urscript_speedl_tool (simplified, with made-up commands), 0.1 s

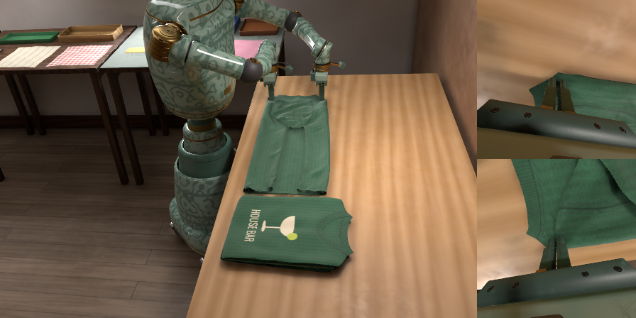R 49 977 1906, 0 100 -4, -16 -4 -99, 4. L 258 977 1868, -1 100 -4, -17 -4 -99, 5. Base. Camera 993, -5 56 83, 100 10 0

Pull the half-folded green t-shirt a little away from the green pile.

right: speedl(in_tool([0.000, 0.000, 0.000, 0.00, 0.00, 0.00]), a=5)
right: rq_move(239)
left: speedl(in_tool([0.000, 0.000, 0.000, 0.00, 0.00, 0.00]), a=5)
left: rq_move(239)
set_base([0.000, 0.000, 0.00])
